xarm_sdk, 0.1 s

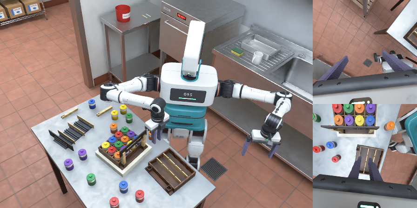R 399 -157 252, 1 1 -100, -74 68 0, 26. L 433 378 249, 0 0 -100, -1 -100 0, 128. Base. Camera 1325 -121 1406, -72 -4 -69, -9 100 4
right.set_servo_cartesian([399.0, -156.6, 252.4, -179.9, 0.6, -132.5])
right.set_gripper_position(175)
left.set_servo_cartesian([432.5, 378.4, 248.7, 179.8, -0.1, -0.5])
left.set_gripper_position(850)
base.move(0.0, 0.0, 0.0)

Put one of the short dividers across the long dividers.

right.set_servo_cartesian([369.1, -210.0, 241.5, -179.9, -0.1, -131.2])
left.set_servo_cartesian([432.4, 378.3, 248.7, 179.9, -0.1, -0.5])
